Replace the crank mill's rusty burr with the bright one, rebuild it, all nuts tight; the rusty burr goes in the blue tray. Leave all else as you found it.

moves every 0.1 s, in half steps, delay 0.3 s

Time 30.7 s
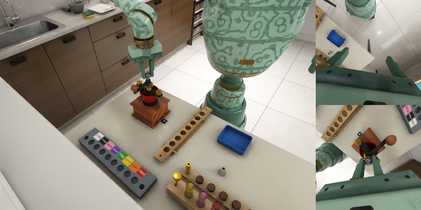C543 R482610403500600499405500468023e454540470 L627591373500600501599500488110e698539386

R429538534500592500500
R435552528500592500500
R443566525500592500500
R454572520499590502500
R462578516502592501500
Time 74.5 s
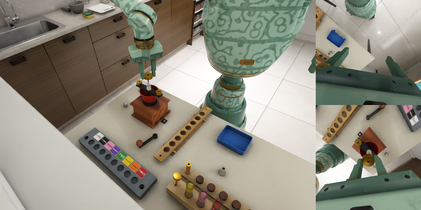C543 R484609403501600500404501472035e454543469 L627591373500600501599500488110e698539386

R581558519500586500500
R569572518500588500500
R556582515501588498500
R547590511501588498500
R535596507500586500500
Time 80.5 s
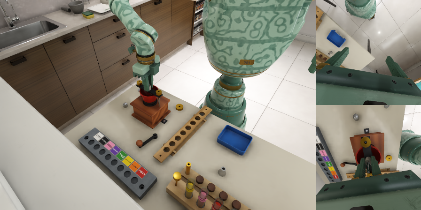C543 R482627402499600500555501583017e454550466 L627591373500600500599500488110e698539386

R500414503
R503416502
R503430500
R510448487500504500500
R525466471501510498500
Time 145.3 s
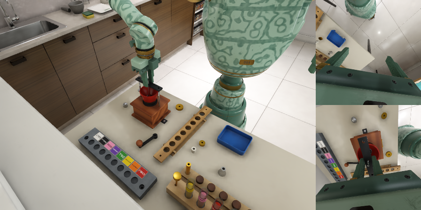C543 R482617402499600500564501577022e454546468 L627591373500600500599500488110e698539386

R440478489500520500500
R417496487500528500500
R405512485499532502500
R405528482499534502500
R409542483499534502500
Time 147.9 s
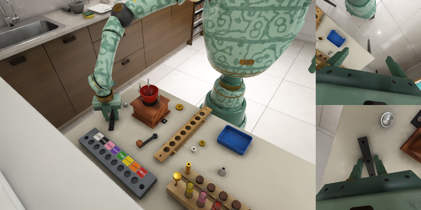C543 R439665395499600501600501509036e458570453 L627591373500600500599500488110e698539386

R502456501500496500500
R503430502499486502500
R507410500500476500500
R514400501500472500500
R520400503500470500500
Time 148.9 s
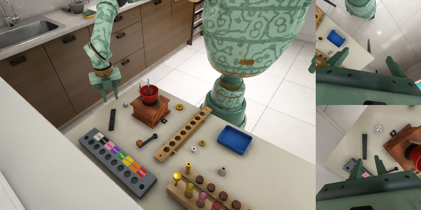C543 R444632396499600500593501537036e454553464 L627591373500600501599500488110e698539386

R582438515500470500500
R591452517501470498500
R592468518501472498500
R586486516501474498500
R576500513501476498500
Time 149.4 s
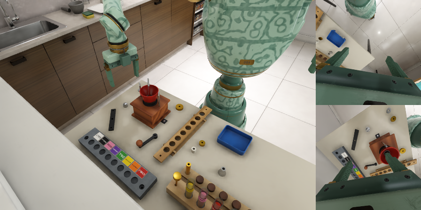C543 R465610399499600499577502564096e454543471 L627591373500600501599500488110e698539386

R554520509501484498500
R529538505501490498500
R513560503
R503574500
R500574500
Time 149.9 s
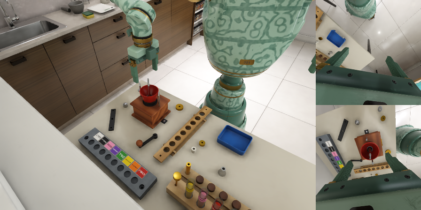C543 R481611402499600499565501576096e454544469 L627591373500600500599500488110e698539386

R500564500
R502546501
R500528500
R500516500
R500506500
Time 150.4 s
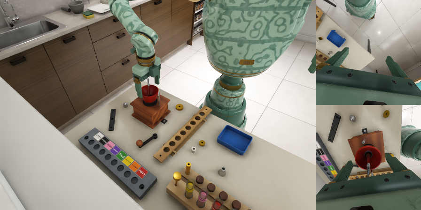C543 R482630402499600500563500577096e454551465 L627591373500600500599500488110e698539386

hold
hold
R500500500500500500494
hold
R499500502500500500494
hold
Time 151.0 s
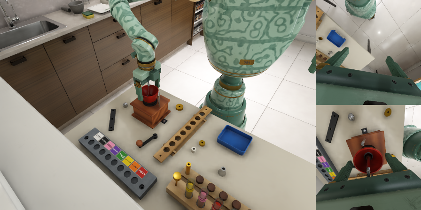C543 R482633402499600500563501577096e454553465 L627591373500600500599500488110e698539386

R502498501500500500494
hold
R500498500500500500494
hold
hold
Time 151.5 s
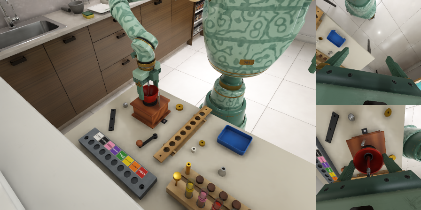C543 R482633402499600500563501577080e454553465 L627591373500600500599500488110e698539386

hold
R502478501
R502454501
R502428501
R502410501
R500400503
R499398502
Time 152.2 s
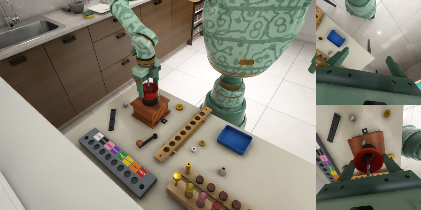C543 R482626402499600500563501577080e454549466 L627591373500600500599500488110e698539386

R500410500
R498424499500498500500
R490444487500492500500
R476462472500486500500
R458490450500478500500
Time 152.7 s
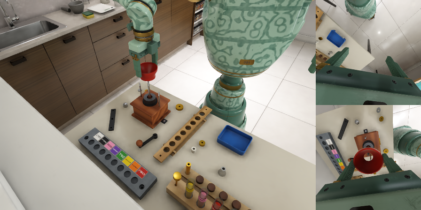C543 R482601402499600500563501577080e454543470 L627591373500600500599500488110e698539386

R444516435500470500500e497536452
R442540431499466502500
R448558437496466502500
R455578447497466500500
R462586458497466500500
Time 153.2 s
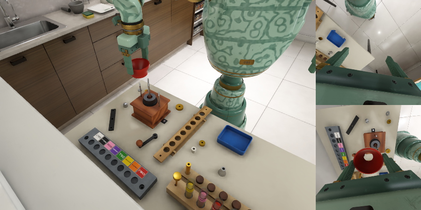C543 R472597390500600500547500588080e454551459 L627591373500600500599500488110e698538386

R472594468498464503500
R478598476498464503500
R485602483499466502500
R490602490499468502500
R494602495499472502500
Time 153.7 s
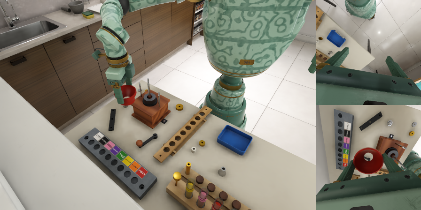C543 R462620378500600500515500599080e456562451 L627591372500600500599500488110e698539386

R497596498497480500500
R499584502497490500500
R499572502499496502500
R499552502
R502534501
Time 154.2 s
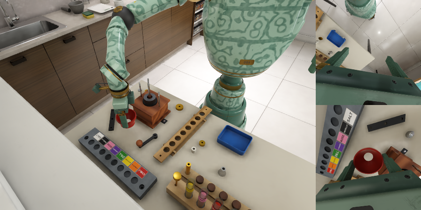C543 R460647376500600500491500600080e461574447 L627591372500600500599500488110e698539386

R502516501
hold
hold
R499500502
R499502502
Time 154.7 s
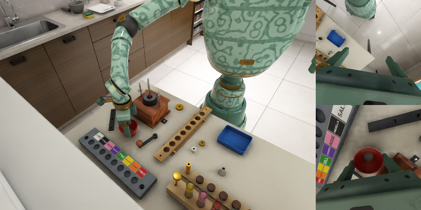C543 R460658376500600499490501599080e463579446 L627591372500600500599500488110e698539386

hold
hold
R500502500500500500516
hold
hold
hold
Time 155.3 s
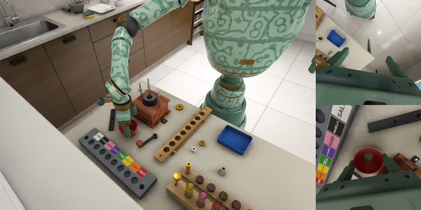C543 R460658376500600499490501599080e463579446 L627591373500600500599500488110e698539386

R502486501
R502466501
R502448501500514503500
R502438501501536506500
R502428504501558511500
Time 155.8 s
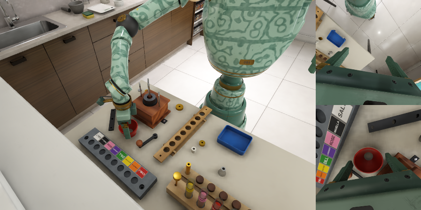C543 R460655376499600499490501599096e462577446 L627591373500600500599500488110e698539386

R507420508505576514500
R510416513507588513500
R515416517510592513500
R519418522513592513472
R524422528515590509500
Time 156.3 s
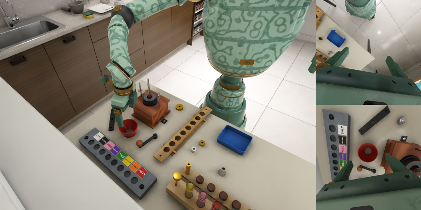C543 R461635377490599504546501589096e459568447 L627591373500600500599500488110e698539386

R530426536517592508500
R537432544521592506500
R542442550522592501500
R547452557521592499500
R550468559521588496500
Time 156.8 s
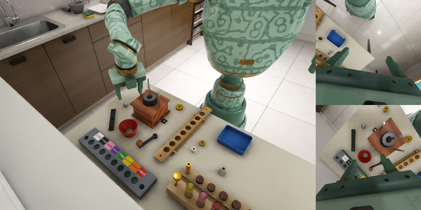C543 R467616384491597523595501532068e458561444 L627591373500600500599500488110e698539386

R550484559518582493500
R543502549513570493500
R528518532510550493500
R515536517506532495500
R505552506
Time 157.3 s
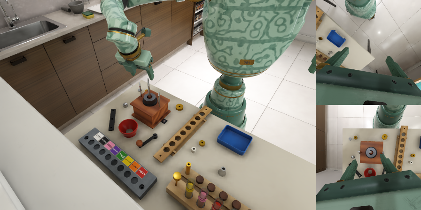C543 R480608400520591535586501449068e455552452 L627591373500600500599500488110e698539386

R502554501
R503542500500500500500
R500524500
R500510500
hold
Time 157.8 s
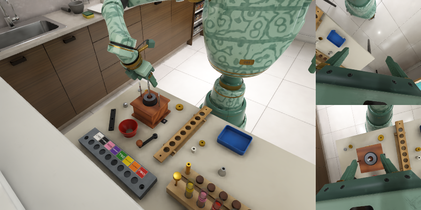C543 R482620402527590535578501437068e455555454 L627591373500600500599500488110e698539386

hold
R499514502
R499532502
R500550500
R500560500
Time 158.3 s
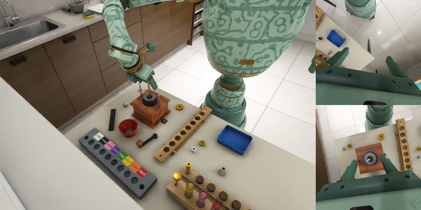C543 R482622402527590535578501437068e455556453 L627591373500600500599500488110e698539386

R500558500
R500548500
R499534502
R500520500
R500510500
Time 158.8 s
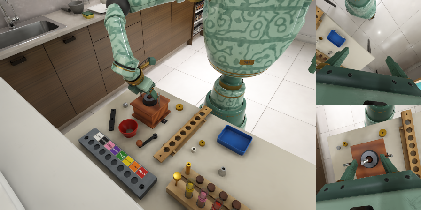C543 R482636402527590535578501437068e456560451 L627591373500600500599500488110e698539386

R500506500
hold
hold
R502498501500502500460
R502498501500502500460
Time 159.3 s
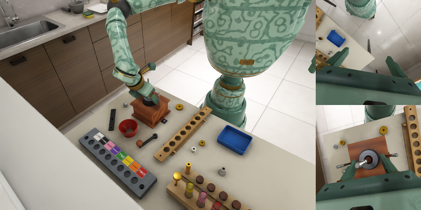C543 R482640402527590535578501437068e456562450 L627591373500600500599500488110e698539386

R500500500500500500460
R500500500500500500490
R500500500498500499490
R500500500498500499490
hold
hold
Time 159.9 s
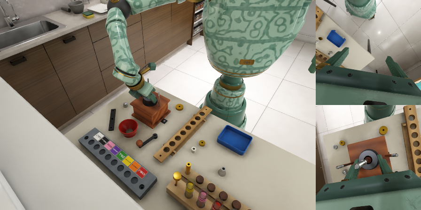C543 R482640402527590535577501437052e456562450 L627591373500600500599500488110e698539386

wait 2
R500478500
R500452500
R500424503
R502404504
R502398501
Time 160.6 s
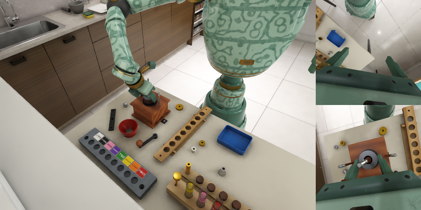C543 R482636402527590534577500436052e456560451 L627591372500600501599500488110e698539386

R500404500503498500500
R499420502
R495436506
R479458527
R459480550
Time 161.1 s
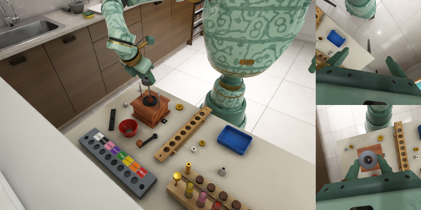C543 R482611402527590534578501437052e454553455 L627591372500600501599500488110e698539386

R446506567
R438528574
R442550569499500502500
R449566559
R458578548
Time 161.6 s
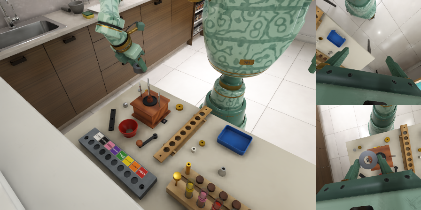C543 R471609416528590535577500437052e454546469 L627591373500600500599500488110e698539386

R464588540
R471596531
R477600523
R486600515
R491598511
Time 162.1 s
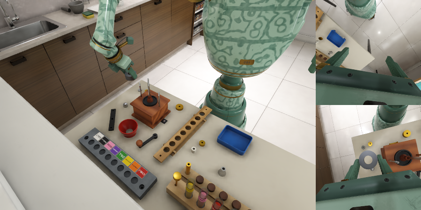C543 R460629428528590535578501437052e454545474 L627591373500600500599500488110e698539386

R496586505499502502500
R500572500
R501552498
R502534501
R502516501
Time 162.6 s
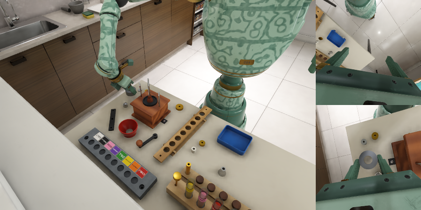C543 R457657432527590534577501437052e454556464 L627591373500600500599500488110e698539386

hold
R500502500500500500500
hold
R500504500500500500516
hold
hold
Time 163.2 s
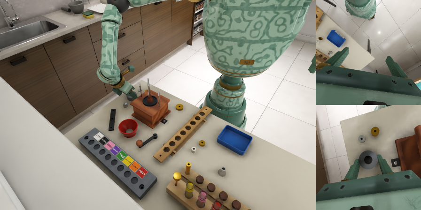C543 R457661432527590535577501437052e455559462 L627591373500600500599500488110e698539386

hold
R503494500
R503476500
R500456500
R500432500
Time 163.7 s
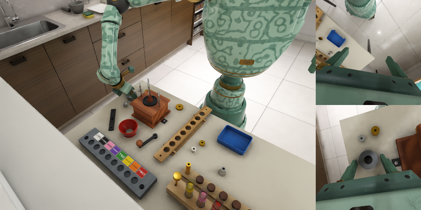C543 R457662432527590535577501437068e455559461 L627591373500600500599500488110e698539386

R504410498
R509398492
R513398487
R519398479e501478528
R525402474501498498466e501488518
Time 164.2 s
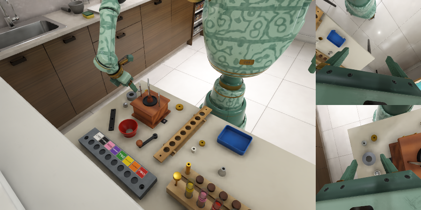C543 R458645431527590534577501436068e454551468 L627591373500600500599500488110e698539386

R532408464e499496504
R539414456
R549428447
R555442439
R560458432
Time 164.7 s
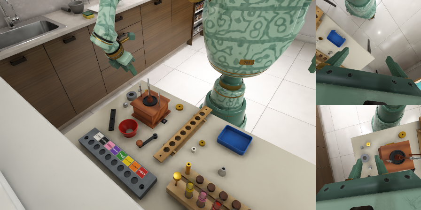C543 R464619423527590534578501437034e454545475 L627591373500600500599500488110e698538386

R560476432501500498500
R550500445
R537520458501500498500
R520542477
R508564493
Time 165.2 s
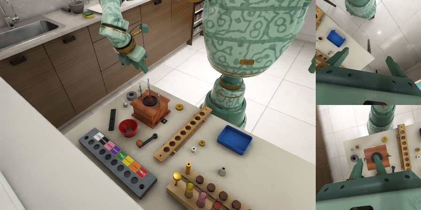C543 R479607406527590534578501437034e454549462 L627591373500600500599500488110e698539386

R502582501
R499590502
R500580500
R500566500
R500546500
